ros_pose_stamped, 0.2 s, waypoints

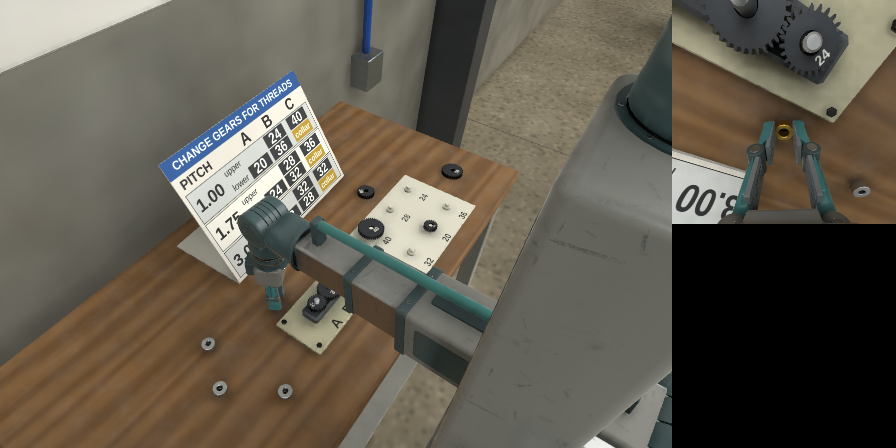R 97 616 19, 0 0 -100, -86 -50 0, 21. Camera -281 200 833, 56 39 -73, 58 -82 1
pose: {position: {x: 0.0974, y: 0.6162, z: 0.0188}, orientation: {x: 0.867, y: -0.498, z: -0.002, w: 0.000}}
gripper: {position: 0.0207}

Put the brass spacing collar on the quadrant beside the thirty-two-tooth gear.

pose: {position: {x: 0.0987, y: 0.6154, z: 0.0615}, orientation: {x: 0.867, y: -0.498, z: -0.002, w: 0.000}}
gripper: {position: 0.0111}
